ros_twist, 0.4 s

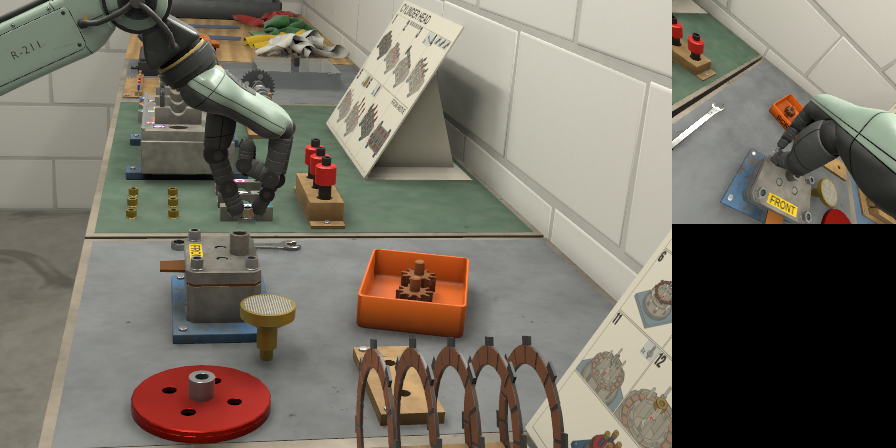R 503 252 116, 0 0 -100, 89 45 0, 1, tips 19 41 149, 22 69 150, 8 54 76, -13 51 68. Camera 911 -761 452, -27 91 -31, 95 30 5

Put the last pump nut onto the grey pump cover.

twist: {linear: {x: -0.003, y: -0.013, z: -0.024}, angular: {x: 0.00, y: 0.00, z: 0.00}}
gripper: {position: 0.000}
thumb: {thumb_x: 0.000, thumb_y: 0.000, thumb_z: 0.000}
index: {index_x: 0.000, index_y: 0.000, index_z: 0.000}
middle: {middle_x: 0.000, middle_y: 0.000, middle_z: 0.000}
ring: {ring_x: 0.000, ring_y: 0.000, ring_z: 0.000}
